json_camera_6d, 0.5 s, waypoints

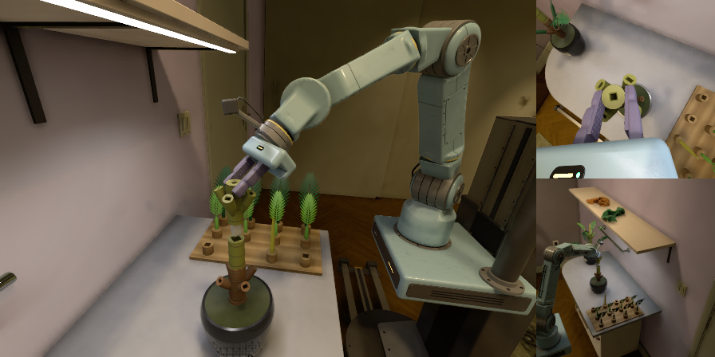R -61 6 431, -68 73 -12, -51 -35 79, 27. Base. Camera 1313, 3 -92 -38
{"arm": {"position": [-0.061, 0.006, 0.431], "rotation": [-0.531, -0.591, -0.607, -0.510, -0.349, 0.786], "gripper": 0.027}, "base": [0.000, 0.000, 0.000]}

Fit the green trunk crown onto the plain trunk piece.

{"arm": {"position": [-0.061, 0.021, 0.437], "rotation": [-0.530, -0.584, -0.615, -0.517, -0.353, 0.780], "gripper": 0.000}, "base": [0.000, 0.000, 0.000]}
